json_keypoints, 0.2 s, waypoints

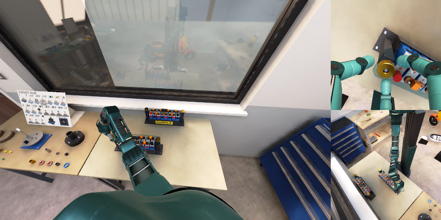R 221 551 1006, 0 0 -100, 49 -87 0, 43, tips 0 -30 152, 25 15 152, -27 15 152. Base. Head 34 46. Camera 97 44 1651, 57 39 -72, 56 -83 0
{"arm": {"points": [221.2, 551.0, 1126.4, 205.9, 578.3, 1006.4, 237.1, 523.2, 1006.5], "thumb": [0.0, -29.8, 152.1], "index": [25.2, 14.6, 152.1], "middle": [-26.8, 15.5, 152.4]}, "base": [0.0, 0.0, 0.000], "head": [0.599, 0.801]}

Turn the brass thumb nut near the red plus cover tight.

{"arm": {"points": [221.4, 552.1, 1125.9, 206.0, 578.9, 1005.7, 237.0, 524.2, 1006.0], "thumb": [0.0, -29.9, 152.1], "index": [25.1, 14.0, 152.1], "middle": [-26.2, 15.6, 152.2]}}
